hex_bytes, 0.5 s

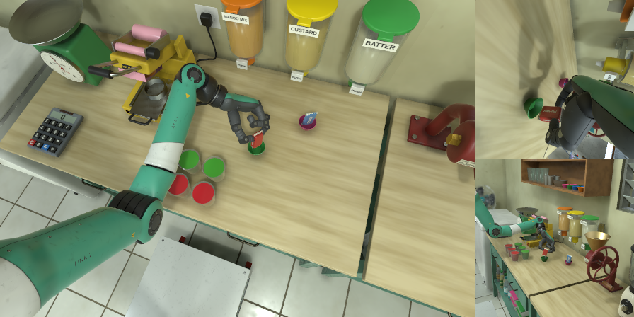R 0 745 385, 42 53 -74, 73 29 62, 16, tips 25 32 134, 26 81 136, 9 56 79. Camera 827, -8 92 39, 100 9 0

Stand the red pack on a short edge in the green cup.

8E38618917F983C821FE4800800800800800800800800800
